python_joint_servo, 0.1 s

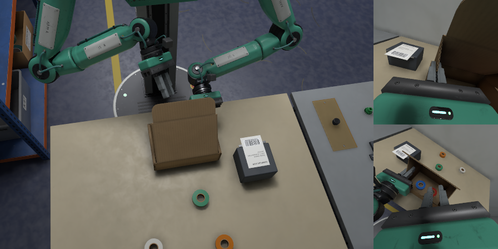R joints 20 28 -69 141 -17 -91 24, 399 -38 1007, 78 24 -58, 54 -73 42, 16. L joints 20 32 -80 111 -60 -81 100, 486 107 892, 99 7 -11, 8 -99 6, 2. Torso joints 748. Base. Camera 933 -131 1860, -43 14 -89, 19 98 6
right.servo_j([0.345, 0.483, -1.209, 2.468, -0.301, -1.586, 0.421])
right.gripper.move(0.016)
left.servo_j([0.349, 0.563, -1.405, 1.933, -1.039, -1.414, 1.749])
left.gripper.move(0.002)
torso.move(0.748)
base.move(0.000, 0.000, 0.000)

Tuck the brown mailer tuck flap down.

right.servo_j([0.442, 0.428, -1.190, 2.490, -0.138, -1.702, 0.276])
right.gripper.move(0.056)
left.servo_j([0.349, 0.562, -1.404, 1.932, -1.036, -1.414, 1.749])
left.gripper.move(0.000)
